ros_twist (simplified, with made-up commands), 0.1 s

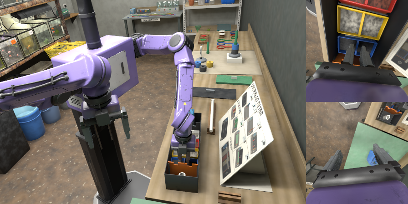R 400 -311 379, 0 0 -100, 64 76 0, 94. L 484 -26 65, 0 0 -100, 92 39 0, 22. Base. Camera 812 -617 791, -52 67 -53, 82 56 -10

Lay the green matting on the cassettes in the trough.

right_twist: {linear: {x: 0.000, y: 0.000, z: 0.000}, angular: {x: 0.00, y: 0.00, z: 0.00}}
right_gripper: {position: 0.094}
left_twist: {linear: {x: 0.000, y: 0.021, z: 0.207}, angular: {x: 0.00, y: 0.00, z: 0.00}}
left_gripper: {position: 0.022}
cmd_vel: {linear: {x: 0.000, y: 0.000}, angular: {z: 0.00}}
